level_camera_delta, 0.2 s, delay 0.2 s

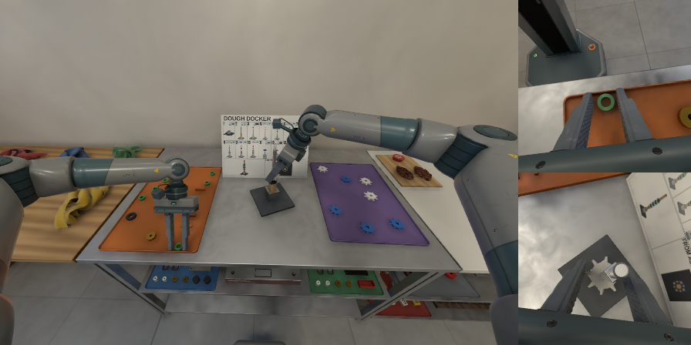R 52 438 518, -38 91 18, 41 0 91, 57. L -271 568 297, -1 82 -57, -100 0 2, 36. Base. Head 1 40. Camera 589, 0 64 77, 100 0 0

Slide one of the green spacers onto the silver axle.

R500515500500500500495 L500501500500500500500 B500500500 E501500
